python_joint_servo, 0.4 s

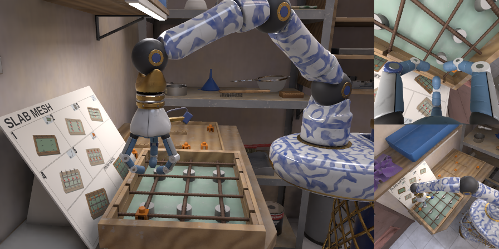R joints -33 48 -3 67 3 65 -62, 560 304 114, 1 1 -100, -4 100 1, 30, tips 0 -23 133, 20 11 133, -20 11 133. Torso joints 527. Base. Camera 452 912 390, 5 -96 -26, -100 -5 1
arm.servo_j([-0.575, 0.832, -0.054, 1.171, 0.044, 1.129, -1.090])
arm.gripper.move(0.030)
arm.move_thumb(0.000, -0.023, 0.133)
arm.move_index(0.020, 0.011, 0.133)
arm.move_middle(-0.020, 0.011, 0.133)
torso.move(0.527)
base.move(0.000, 0.000, 0.000)

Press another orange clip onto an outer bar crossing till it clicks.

arm.servo_j([-0.416, 0.639, -0.079, 1.522, 0.063, 0.980, -1.219])
arm.move_thumb(0.000, -0.022, 0.132)
torso.move(0.526)
